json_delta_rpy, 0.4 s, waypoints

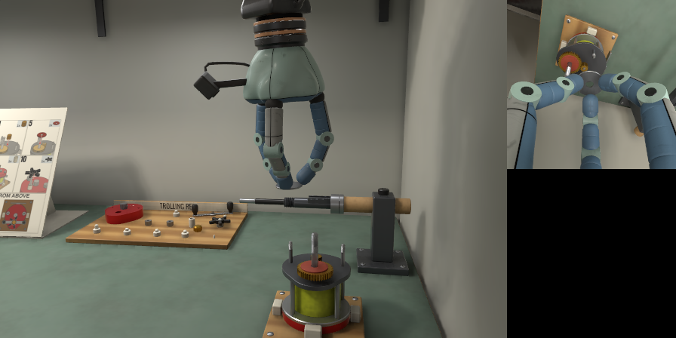R 432 -172 200, 6 -4 -100, 99 10 6, 18, tips 0 -18 146, 15 8 147, -14 6 147. Base. Camera -31 -373 309, 86 47 -20, 47 -88 -3

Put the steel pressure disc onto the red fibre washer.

{"arm": {"position": {"x": -15.3, "y": -36.6, "z": -36.4}, "rotation": {"roll": 1.8, "pitch": 3.6, "yaw": -4.7}, "grip": 0.02, "thumb": {"thumb_x": 0.0, "thumb_y": 3.0, "thumb_z": -1.0}, "index": {"index_x": -5.0, "index_y": -3.0, "index_z": -3.0}, "middle": {"middle_x": 6.0, "middle_y": -2.0, "middle_z": -3.0}}}
